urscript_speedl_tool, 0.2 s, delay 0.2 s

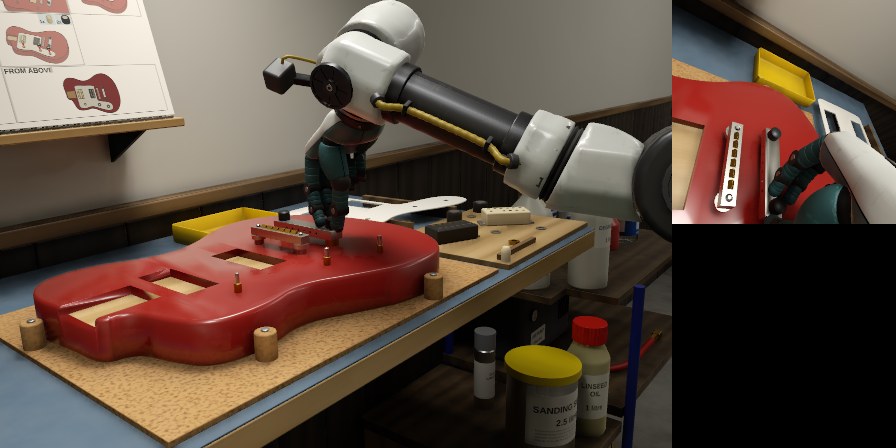R -12 173 742, -1 100 0, -40 -1 92, 15, tips 15 31 124, 24 61 125, 5 62 124, -10 43 56, -22 42 51. Base. Camera 258, -1 24 97, 100 4 0

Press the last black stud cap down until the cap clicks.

speedl(in_tool([0.000, -0.001, -0.032, 0.02, -0.04, 0.00]), a=5)
rq_move(209)
set_thumb([0.000, -0.006, 0.000])
set_index([-0.001, 0.006, -0.004])
set_middle([0.000, 0.000, 0.000])
set_ring([0.000, -0.011, 0.021])
set_little([0.003, -0.010, 0.014])
set_base([0.000, 0.000, 0.00])
